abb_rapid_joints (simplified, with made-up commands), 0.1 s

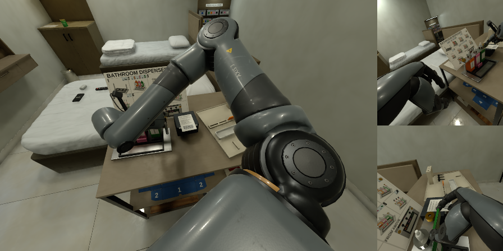R joints 103 49 -105 123 86 -114 -129, 507 -189 178, 60 -38 -70, -56 -83 -4, 29, tips 16 14 123, 26 74 125, 6 45 64, -13 42 57. L joints 61 74 -32 70 121 -86 -28, 617 356 303, -16 -30 -94, -68 72 -12, 12, tips 17 -26 124, 25 -67 125, 6 -44 75, -13 -40 66. Torso joints 612. Base. Head -38 48. Camera 113 -48 565, 53 -41 -74, -61 -79 0
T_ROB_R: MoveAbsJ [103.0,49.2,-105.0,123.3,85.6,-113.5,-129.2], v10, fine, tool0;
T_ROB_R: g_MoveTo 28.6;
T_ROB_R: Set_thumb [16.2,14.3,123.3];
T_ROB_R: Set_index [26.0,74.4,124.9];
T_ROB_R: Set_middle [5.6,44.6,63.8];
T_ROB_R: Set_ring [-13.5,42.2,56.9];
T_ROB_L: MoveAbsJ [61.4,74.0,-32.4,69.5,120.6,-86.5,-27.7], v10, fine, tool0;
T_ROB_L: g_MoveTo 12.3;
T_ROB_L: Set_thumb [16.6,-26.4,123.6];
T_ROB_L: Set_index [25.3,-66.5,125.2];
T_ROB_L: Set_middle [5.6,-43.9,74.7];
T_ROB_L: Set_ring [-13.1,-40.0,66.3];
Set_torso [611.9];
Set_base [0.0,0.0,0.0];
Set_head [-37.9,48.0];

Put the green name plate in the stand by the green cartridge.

T_ROB_R: MoveAbsJ [106.9,38.0,-111.2,115.8,90.7,-106.6,-126.6], v500, fine, tool0;
T_ROB_R: g_MoveTo 13.4;
T_ROB_R: Set_thumb [19.2,31.3,120.6];
T_ROB_R: Set_index [25.0,57.6,121.0];
T_ROB_R: Set_middle [5.6,44.1,64.4];
T_ROB_R: Set_ring [-13.3,41.4,57.4];
T_ROB_L: MoveAbsJ [61.6,73.9,-32.4,69.5,120.6,-86.6,-27.6], v10, fine, tool0;
T_ROB_L: Set_thumb [17.4,-26.3,123.6];
T_ROB_L: Set_index [25.6,-65.7,125.2];
T_ROB_L: Set_middle [5.6,-43.4,74.9];
T_ROB_L: Set_ring [-13.2,-40.0,66.1];
Set_torso [610.9];
